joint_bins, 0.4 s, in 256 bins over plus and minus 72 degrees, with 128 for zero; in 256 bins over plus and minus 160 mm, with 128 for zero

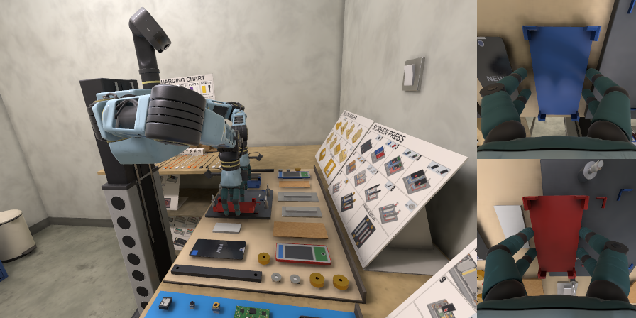R joints 95 34 -115 127 80 -70 3, 325 -85 48, 0 0 -100, 0 100 0, 63, tips 19 -40 131, 19 40 131, -19 40 131, -19 -40 131. L joints 71 57 -99 134 -115 80 -10, 311 162 26, 0 0 -100, -1 -100 0, 86, tips 19 51 131, 19 -51 131, -19 -51 131, -19 51 131. Torso joints 661. Base. Camera 494 -720 410, -21 93 -29, 98 19 -9

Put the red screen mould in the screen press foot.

125 119 131 121 129 127 130 112 128 126 128 128 132 129 128 132 129 128 124 129 128 127 128 127 127 128 128 196 128 128 128 128 128 128 128 128 128 128 128 128 128 128 128 128
